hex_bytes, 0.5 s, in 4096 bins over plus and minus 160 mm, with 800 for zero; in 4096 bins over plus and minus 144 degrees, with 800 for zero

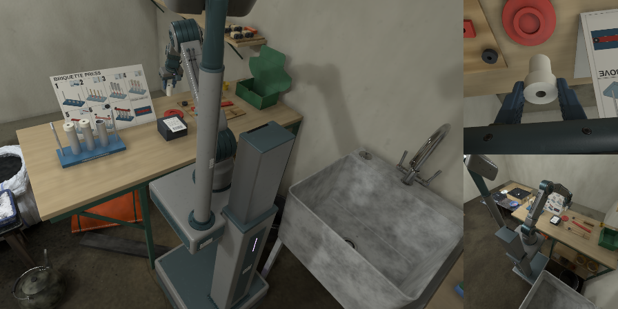R -256 677 1313, -20 93 30, -83 0 -56, 38. Base. Camera 866, 7 65 76, 99 -11 0

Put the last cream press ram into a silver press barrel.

8D7D8A56E7D1802783BED800800800
